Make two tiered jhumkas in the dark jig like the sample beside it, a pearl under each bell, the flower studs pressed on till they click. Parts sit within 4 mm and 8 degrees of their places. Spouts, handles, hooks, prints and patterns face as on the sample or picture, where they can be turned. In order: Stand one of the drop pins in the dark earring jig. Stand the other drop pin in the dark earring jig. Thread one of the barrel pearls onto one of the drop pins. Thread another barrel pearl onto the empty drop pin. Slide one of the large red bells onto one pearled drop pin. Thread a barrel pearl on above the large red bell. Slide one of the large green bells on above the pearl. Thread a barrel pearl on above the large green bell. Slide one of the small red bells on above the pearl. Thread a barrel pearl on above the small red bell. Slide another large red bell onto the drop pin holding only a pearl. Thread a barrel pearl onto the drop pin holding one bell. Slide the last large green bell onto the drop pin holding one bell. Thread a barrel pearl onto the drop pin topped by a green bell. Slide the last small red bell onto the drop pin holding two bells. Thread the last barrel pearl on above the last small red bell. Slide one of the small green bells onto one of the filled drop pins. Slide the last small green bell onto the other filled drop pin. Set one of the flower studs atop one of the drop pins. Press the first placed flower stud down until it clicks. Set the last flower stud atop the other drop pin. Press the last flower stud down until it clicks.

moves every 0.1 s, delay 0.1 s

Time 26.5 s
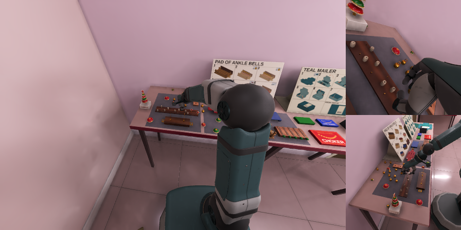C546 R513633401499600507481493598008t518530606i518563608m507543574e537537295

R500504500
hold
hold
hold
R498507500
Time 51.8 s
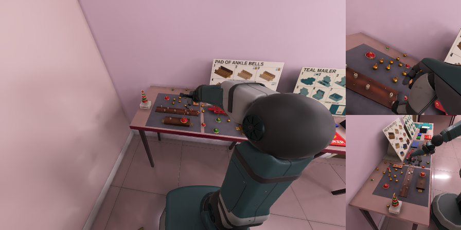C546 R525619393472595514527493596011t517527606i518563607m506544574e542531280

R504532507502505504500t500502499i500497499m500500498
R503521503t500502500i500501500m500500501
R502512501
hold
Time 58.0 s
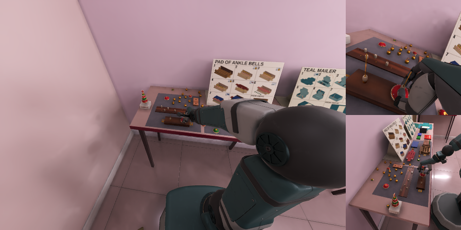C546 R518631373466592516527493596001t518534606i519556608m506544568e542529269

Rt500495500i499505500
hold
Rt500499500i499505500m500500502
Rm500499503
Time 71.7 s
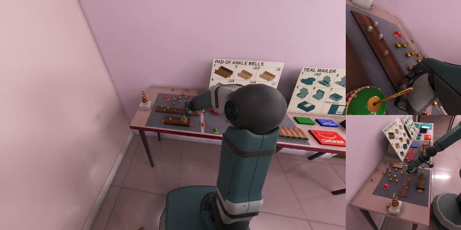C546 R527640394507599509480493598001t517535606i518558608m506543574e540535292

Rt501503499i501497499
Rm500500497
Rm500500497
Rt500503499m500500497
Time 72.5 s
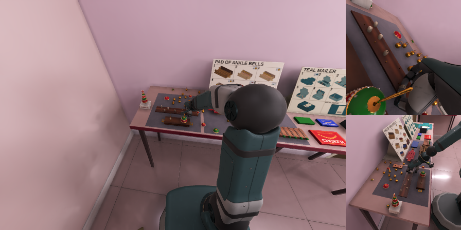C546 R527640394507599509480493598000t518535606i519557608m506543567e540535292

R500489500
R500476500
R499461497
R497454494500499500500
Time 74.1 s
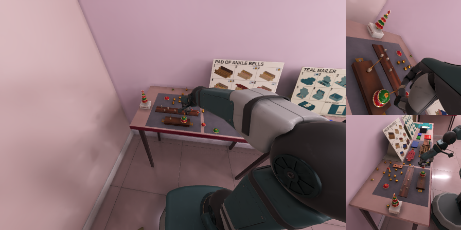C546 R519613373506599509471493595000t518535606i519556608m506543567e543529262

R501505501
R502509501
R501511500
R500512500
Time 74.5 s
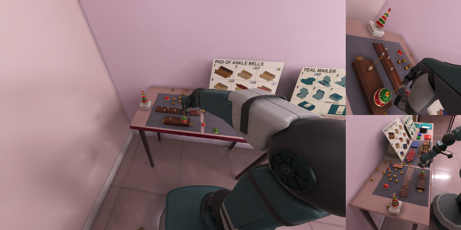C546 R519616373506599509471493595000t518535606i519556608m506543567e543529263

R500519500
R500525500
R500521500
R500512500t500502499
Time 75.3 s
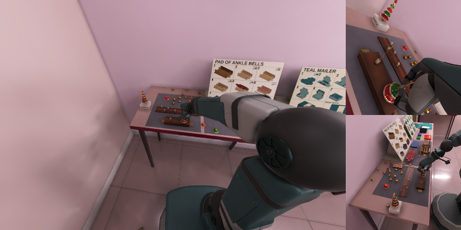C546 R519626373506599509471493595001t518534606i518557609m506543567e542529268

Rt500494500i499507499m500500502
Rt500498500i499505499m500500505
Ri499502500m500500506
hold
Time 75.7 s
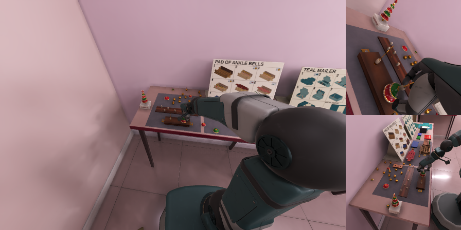C546 R519626373506599509471493595008t518530606i518564608m506543571e542529268

hold
Rm500500502
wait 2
R500488500
R502474500
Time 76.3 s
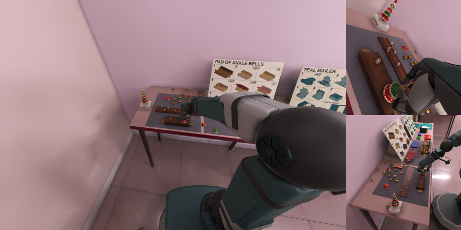C546 R519625373506599509471493595008t518531606i518564608m506543574e542529267

R509465498499503501500
R519465497498507501500t499494501i499506500
R534479496497511502500t499491501i499509500
R545497494497515503500
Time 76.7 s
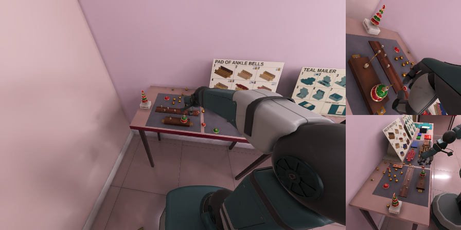C546 R525612372505600507477494597012t517528607i517566608m506543574e544529261

R547515494497516503500t499495500
R545528494497515503500
R541537495497514502500
R536540495498512502500
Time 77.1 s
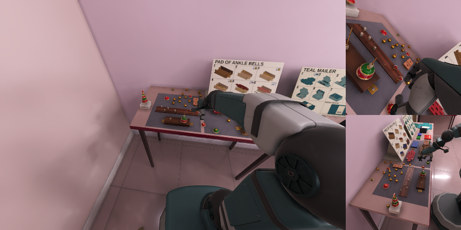C546 R542620370502600502500498600021t516521607i517573608m506543574e544529260

R525537497499508501500
R514532498499504500500
R506522499
R503511499
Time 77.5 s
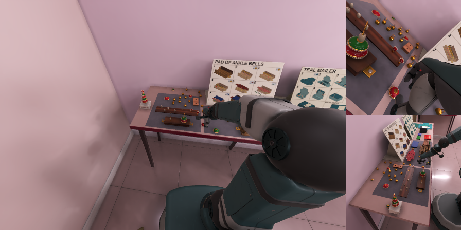C546 R551635368500600500510500600022t516521607i517573608m506543574e545529269

R501504500
hold
hold
hold
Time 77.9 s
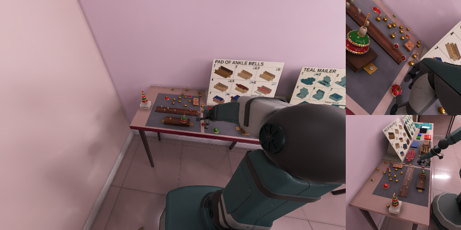C546 R551636368500600500510500600022t516521607i517573608m506543574e545529270

R499507501
R497514502
R497515501500500500500
R499511500
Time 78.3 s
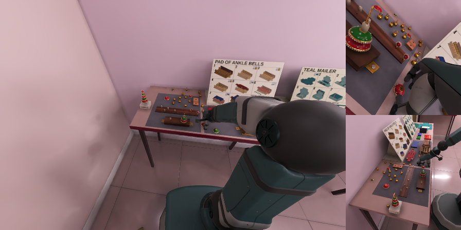C546 R550641369500600500509500600022t516521607i517573608m506543574e545530274

R500506500
R500502500500500500500
hold
Rt501505499i501495500
hold
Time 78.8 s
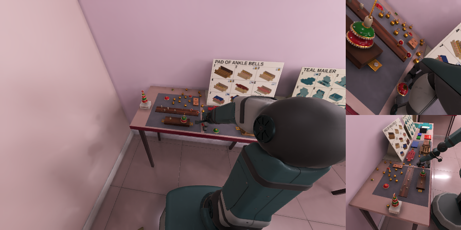C546 R550642369500600500509500600021t516522607i517572607m506543574e545530275

Rt501505500
Ri500496500
Ri500496500
Rt500498500i500499500
Rt499500499i500498499m500500498
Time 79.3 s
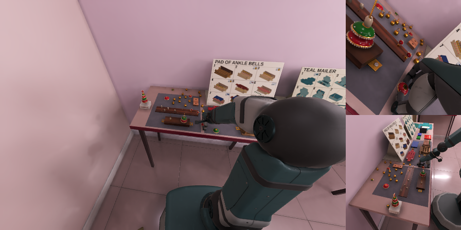C546 R550642369500600500509500600014t517526607i517567607m506543574e545530275

Rt500503498i501497498m500500497
Rm500500497
Rt501506498i501495499m500500497
Rm500500497
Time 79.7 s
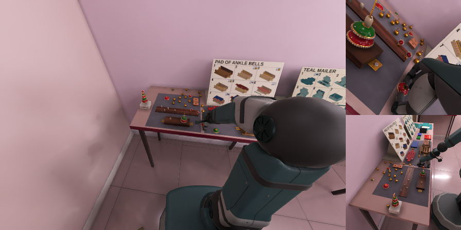C546 R550642369500600500509500600014t517526606i518567607m506543572e545530275

Rm500500497
Rt500505498m500500497
Rm500500497
hold
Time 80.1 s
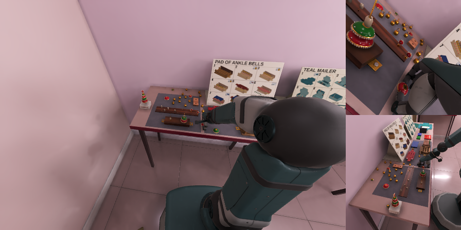C546 R550642369500600500509500600014t517526607i518567607m506543568e545530275

R500499500m500500497
R500487500t500504498m500500497
R499472501
R492458501500498500500t500503498i500495498m500501498
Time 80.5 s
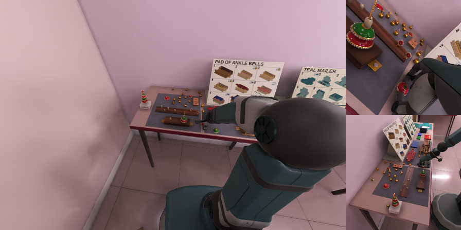C546 R550638369500600500509500600014t517526607i518567608m506543564e545529270

R484451502500495500500
R473451503500493500500t500503499
R463456504500491500500i501496499m500501500
R454468505500488500500
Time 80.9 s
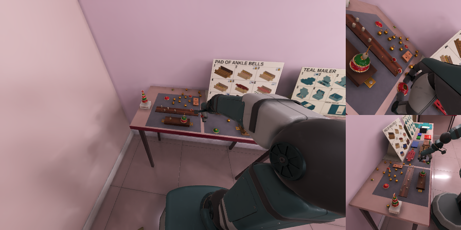C546 R542618370500600500502500600014t517526607i517567608m506544563e544529260

R448480506500487500500
R451494505499489501500
R459504504500491501500m500500501
R475508502500494500500
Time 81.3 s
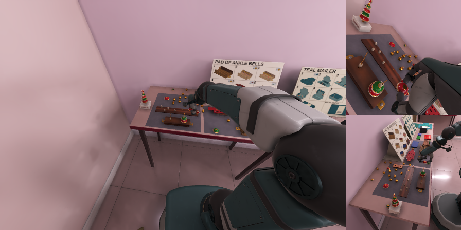C546 R523611372500600500485500599015t517526607i518567608m506545563e543529263

R488508500
R496505500
hold
hold
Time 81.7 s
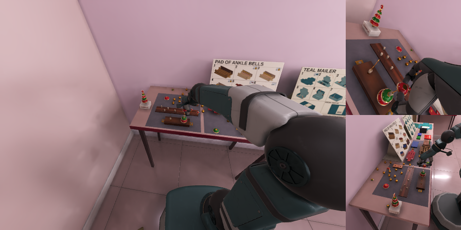C546 R519614372500600500481500598015t517526607i518567608m506545564e543529264

hold
R500507500
R500513500
R500514501
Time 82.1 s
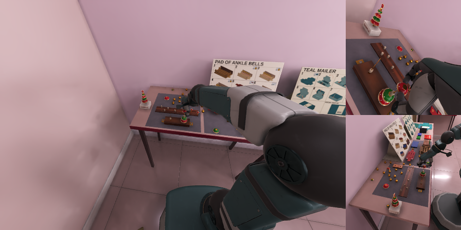C546 R519617372500600500481500598015t517526607i518567608m506545564e543529265

R500511500
R501514500
R501517500
R500515500
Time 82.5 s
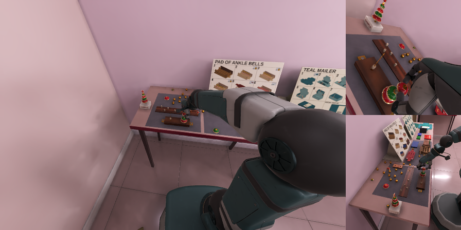C546 R519623372500600500481500598015t517526607i518567608m506545564e542529268

R500511500t501502499i500497499
Rt500501500i500499500
R500502500t500499500i500501500
Rt499496500i500503500
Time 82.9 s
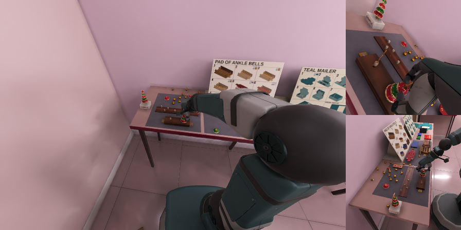C546 R519626372500600500481500598015t517526607i517567608m506545564e542529270

Rt499494501i499506500
Rt499496500
Rm500499505
Rt500500499m500499507
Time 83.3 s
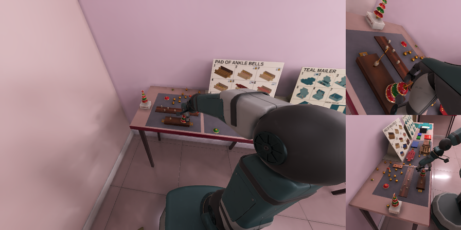C546 R519626372500600500481500598023t516521607i517572608m506545564e542529270

Rm500499508
hold
Rm500500503
Rm500500502
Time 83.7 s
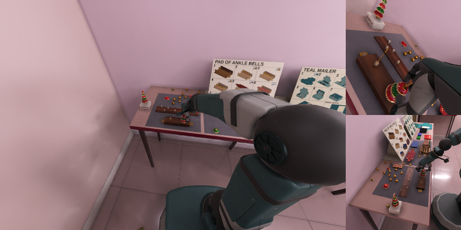C546 R519626372500600500481500598022t516521606i517573608m506544573e542529270

hold
R500498500
R500489500
R500477501
R497467506
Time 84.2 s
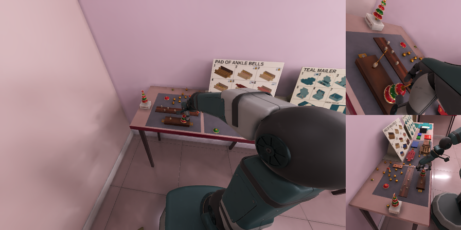C546 R519621373500600500481500598022t516521606i517573608m506544574e542529267

R493465514501500501500t501505500i501495500
R487478528502499501500
R482495539503497500500i501495500
R480513541503497500500i500495500
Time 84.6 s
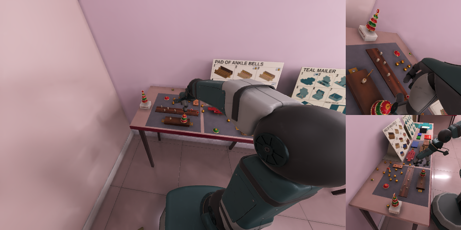C546 R515612381499600502480498598016t517525606i517568608m506544574e542529270

R482525537503498501500t500501500i500495500
R485534531503499501500t500502500
R487539525503499501500t500503500
R491536516t500504500
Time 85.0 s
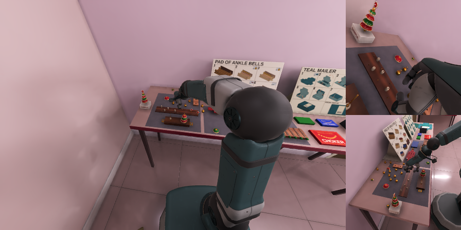C546 R507625397499600505477495597011t517528607i518564608m506544574e537535290

R496529508t500501499i500498499
R499518503t500502500i500500499
R500510501501500500500t500500499i500498499
R500504500t500501500i500501500
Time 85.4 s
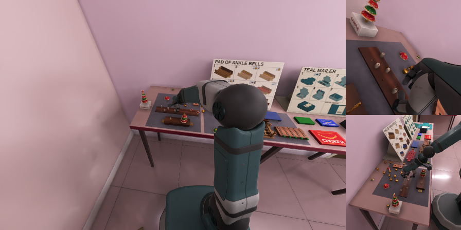C546 R506634400498600506477493597008t517530606i518563607m506544574e535537296

hold
hold
R498507500
R496514501500499500500
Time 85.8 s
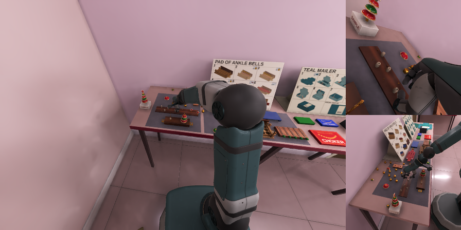C546 R506635400498600507477493597008t517531606i518564607m506544574e535538296

R497516501
R499512500
hold
hold
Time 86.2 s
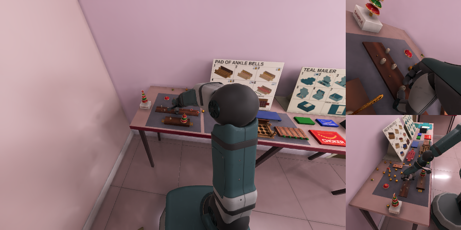C546 R505640400498600507476493597008t517531606i518564607m506544574e534539299

R500500500
Rt500505500i500495500
hold
hold
Ri501495500
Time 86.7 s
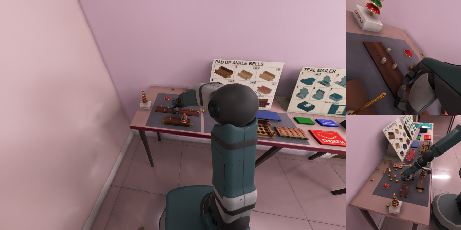C546 R505640400498600507476493597002t517535606i518559608m506544574e534539299

Ri500495500
Rt500497500i500499500
Rt501499499i500499499m500500499
Rt501501499m500500497
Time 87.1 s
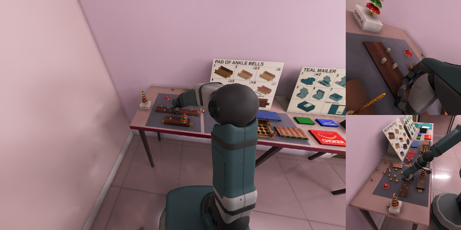C546 R505640400498600507476493597002t517533606i518557608m506544574e534539299

Rt501503499i501497499
Rm500500497
Rm500500497
Rm500500497
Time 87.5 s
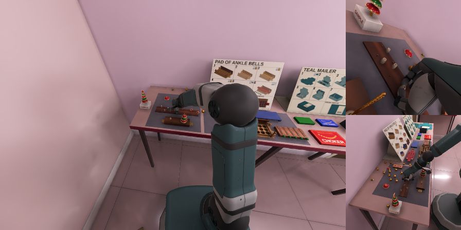C546 R505640400498600507476493597000t518535606i519556608m506544571e534539299

Rt500503499m500500497
Ri500497499
hold
R500493500
R500480500
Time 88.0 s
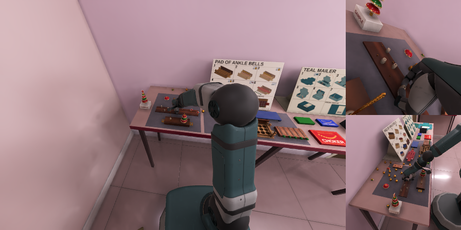C546 R505640400498600507476493597000t518535606i519556608m506544567e534539299

R502466496
R506456489500501500500
R511453480
R514455472500501500500
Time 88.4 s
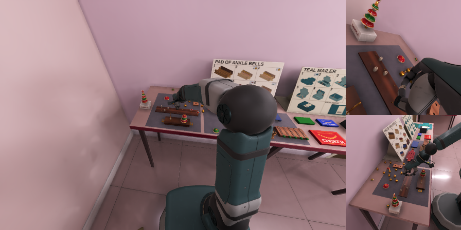C546 R506625397498600507477493597000t518535606i519556608m506544567e536535291

R518463465500502500500
R522474459499503500500
R522486459499503500500
R518497466499502500500
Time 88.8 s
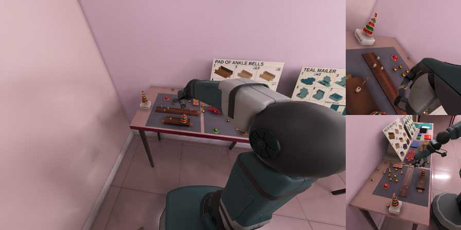C546 R515610379498600507480492598000t518535606i519556608m506544567e542529267

R513504477499502500500
R507507489
R503506497
hold
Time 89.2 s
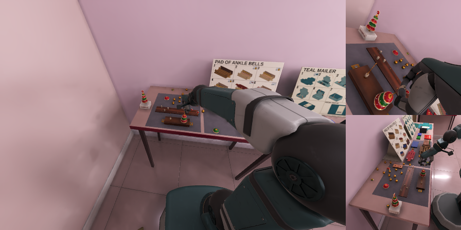C546 R519612373498600507482493598000t518535606i519556608m506544567e543529261

hold
R500500500
hold
R500503500
R501508500
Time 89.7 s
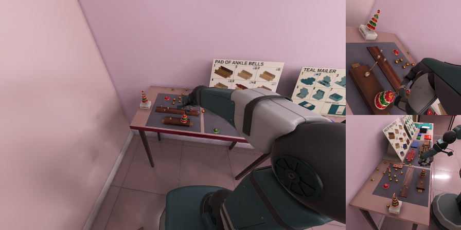C546 R519613373498600507482493598000t518535606i519556608m506544567e543529261

R501511500
R501510500
R500510500
R500514500
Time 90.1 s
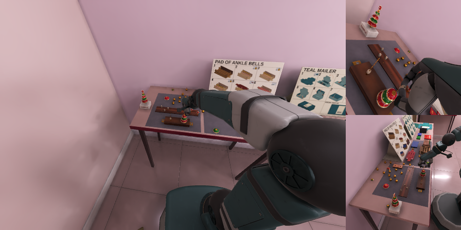C546 R519617373499600507482493598000t518535606i519556608m506544567e543529264

R500515500
R500511500
R500506500t500501500i500499499
Rt500501500i500499500
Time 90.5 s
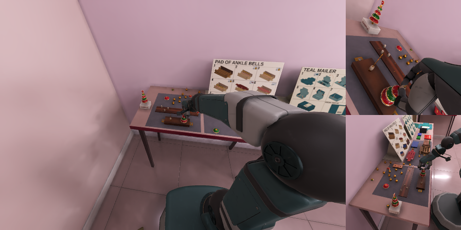C546 R519622373498600507482493598000t518535606i519556608m506544567e543529266

Rt500498500i500502500
Rt500496500i500504500
Rt500494501i500505500
Rt500496500i499505500
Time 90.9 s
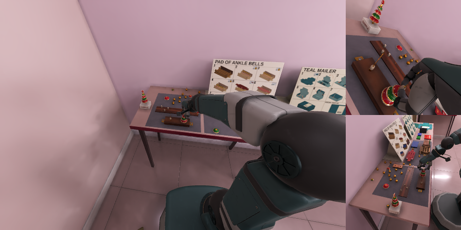C546 R519622373498600507482493598005t518531606i519560608m506544567e543529266

Rt500499500i499504500m500500503
Rm500500505
Rm500500506
hold
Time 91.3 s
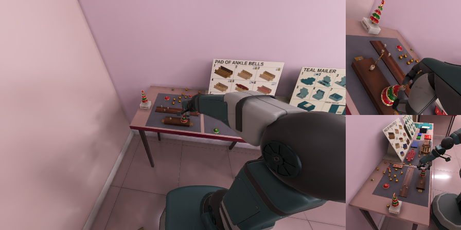C546 R519622373498600507482493598008t518530606i518563608m506543571e543529266

hold
R500487500m500500501
R499474503t499494500i499506499m500500501
R492472518500499500500t498487502i498515500
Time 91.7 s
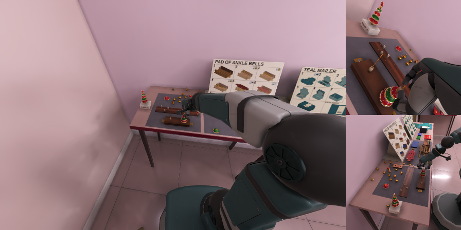C546 R519619373498600507482493598008t518530606i518564608m506543573e543529265

R484480535499498499500
R479493547498497499500t498490501i499509500
R477503551499497500500
R477511551499498500500t500498499
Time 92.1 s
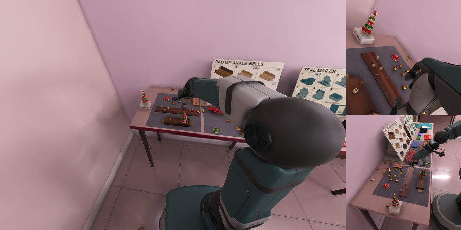C546 R511612391499600504478495598030t515516608i516578608m506543574e539531280

R476515551499498500500
R477517550499498500500
R477518550500498500500
R477519550500498500500
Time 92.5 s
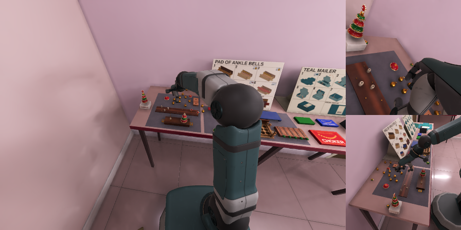C546 R501619412500600502475498597030t516516607i516578608m506543574e533541302

R477518549499498500500
R477518550
R478520548500499500500
R484525535
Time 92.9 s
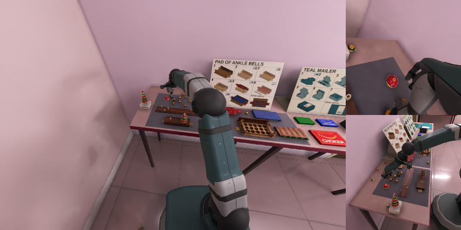C546 R492627433500600500473500596030t516516607i516578608m506543574e526559322

R491528519
R496521508501500500500
R499512503
R500505500
